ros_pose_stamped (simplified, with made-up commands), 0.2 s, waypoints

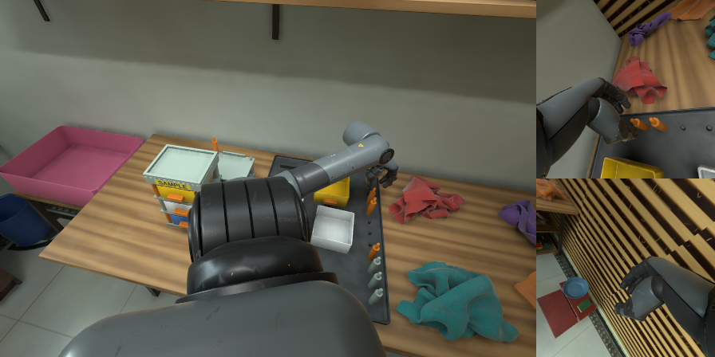R 380 -562 292, 0 3 -100, 100 6 0, 28, tips 17 24 124, 25 69 125, 6 68 125, -13 41 67. L 503 585 106, 0 1 -100, -99 -11 -1, 37, tips 17 -20 124, 26 -74 125, 6 -74 124, -13 -41 66. Base. Head 80 45. Camera 63 80 707, 12 69 -71, 99 -17 0
right_pose: {position: {x: 0.3799, y: -0.5618, z: 0.2924}, orientation: {x: -0.685, y: -0.728, z: -0.009, w: 0.009}}
right_gripper: {position: 0.0276}
right_thumb: {thumb_x: 0.0172, thumb_y: 0.0244, thumb_z: 0.1238}
right_index: {index_x: 0.0255, index_y: 0.0686, index_z: 0.1246}
right_middle: {middle_x: 0.0056, middle_y: 0.0683, middle_z: 0.1245}
right_ring: {ring_x: -0.0131, ring_y: 0.0406, ring_z: 0.0668}
left_pose: {position: {x: 0.5027, y: 0.5854, z: 0.1058}, orientation: {x: -0.744, y: 0.668, z: 0.003, w: 0.006}}
left_gripper: {position: 0.0374}
left_thumb: {thumb_x: 0.0169, thumb_y: -0.0199, thumb_z: 0.1239}
left_index: {index_x: 0.0260, index_y: -0.0738, index_z: 0.1246}
left_middle: {middle_x: 0.0056, middle_y: -0.0738, middle_z: 0.1244}
left_ring: {ring_x: -0.0132, ring_y: -0.0407, ring_z: 0.0664}
base: {forward: 0.0000, left: 0.0000, turn_left: 0.000}
head: {pan: 1.401, tilt: 0.789}

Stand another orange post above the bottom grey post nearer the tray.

right_pose: {position: {x: 0.3800, y: -0.5620, z: 0.2922}, orientation: {x: -0.685, y: -0.728, z: -0.009, w: 0.010}}
right_gripper: {position: 0.0275}
right_thumb: {thumb_x: 0.0173, thumb_y: 0.0239, thumb_z: 0.1230}
right_index: {index_x: 0.0252, index_y: 0.0687, index_z: 0.1245}
right_ring: {ring_x: -0.0133, ring_y: 0.0405, ring_z: 0.0661}
left_pose: {position: {x: 0.5023, y: 0.5855, z: 0.1002}, orientation: {x: -0.744, y: 0.668, z: 0.003, w: 0.007}}
left_gripper: {position: 0.0356}
left_thumb: {thumb_x: 0.0169, thumb_y: -0.0234, thumb_z: 0.1239}
left_index: {index_x: 0.0254, index_y: -0.0714, index_z: 0.1246}
left_middle: {middle_x: 0.0056, middle_y: -0.0713, middle_z: 0.1244}
left_ring: {ring_x: -0.0134, ring_y: -0.0408, ring_z: 0.0659}
